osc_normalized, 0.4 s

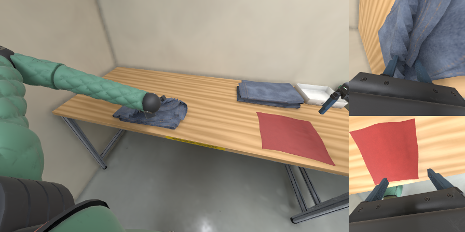R 748 -460 983, -1 0 -100, 10 -100 0, 105. L 633 385 851, 49 50 -71, -50 -50 -71, 46. Base. Head 20 42. Camera 139 28 1337, 69 26 -67, 34 -94 0

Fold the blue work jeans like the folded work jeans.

[0.000, 0.000, 0.000, 0.000, 0.000, 0.000, -0.91, 0.017, 0.010, 0.001, 0.000, 0.000, 0.000, 0.18, 0.000, 0.000, 0.000, 0.000, 0.000]
